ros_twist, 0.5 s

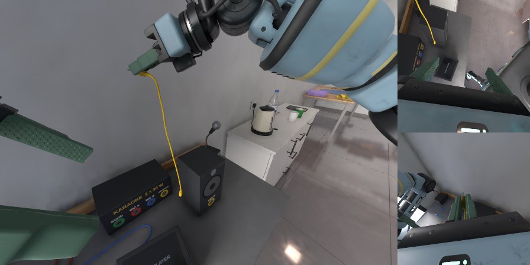R 504 125 1350, 20 88 -42, 98 -22 1, 11. L 281 114 1268, 33 -53 -78, -78 -62 9, 110. Base. Camera 195 0 1363, 88 0 -48, 0 -100 0

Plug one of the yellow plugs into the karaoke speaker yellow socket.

right_twist: {linear: {x: 0.000, y: 0.000, z: 0.000}, angular: {x: 0.00, y: 0.00, z: 0.00}}
right_gripper: {position: 0.000}
left_twist: {linear: {x: 0.000, y: 0.000, z: 0.000}, angular: {x: 0.00, y: 0.00, z: 0.00}}
left_gripper: {position: 0.110}
cmd_vel: {linear: {x: 0.000, y: 0.000}, angular: {z: 0.000}}
